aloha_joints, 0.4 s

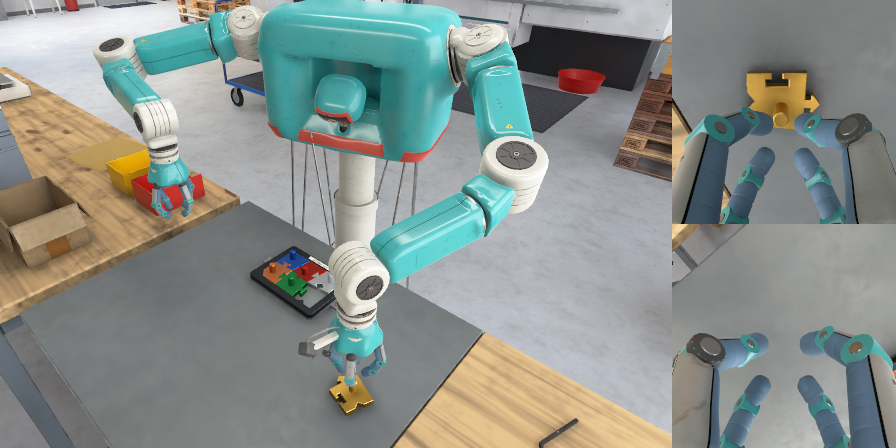R joints 53 67 -65 120 75 -83 -20, 374 -289 148, 0 -1 -100, 10 99 -1, 35, tips 0 -24 123, 24 0 123, 0 24 123, -24 0 123. L joints 62 35 -71 64 -105 75 -36, 542 226 66, 0 0 -100, 23 -97 0, 25, tips 0 19 123, 20 0 123, 0 -19 123, -20 0 123. Torso joints 599. Base. Camera 976 395 680, -75 -35 -57, -43 90 0
[1.088, 0.613, -1.238, 1.121, -1.825, 1.315, -0.627, 0.20, 0.000, 0.019, 0.123, 0.020, 0.000, 0.123, 0.000, -0.019, 0.123, -0.020, 0.000, 0.123, 0.918, 1.167, -1.129, 2.096, 1.300, -1.442, -0.358, 0.28, 0.000, -0.024, 0.123, 0.024, 0.000, 0.123, 0.000, 0.024, 0.123, -0.024, 0.000, 0.123, 0.599, 0.000, 0.000, 0.000]

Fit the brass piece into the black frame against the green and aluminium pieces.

[1.080, 0.601, -1.242, 1.098, -1.834, 1.295, -0.629, 0.20, 0.000, 0.019, 0.123, 0.020, 0.000, 0.123, 0.000, -0.019, 0.123, -0.020, 0.000, 0.123, 0.918, 1.167, -1.129, 2.095, 1.301, -1.442, -0.358, 0.28, 0.000, -0.025, 0.123, 0.025, 0.000, 0.122, 0.000, 0.024, 0.123, -0.024, 0.000, 0.123, 0.599, 0.000, 0.000, 0.000]
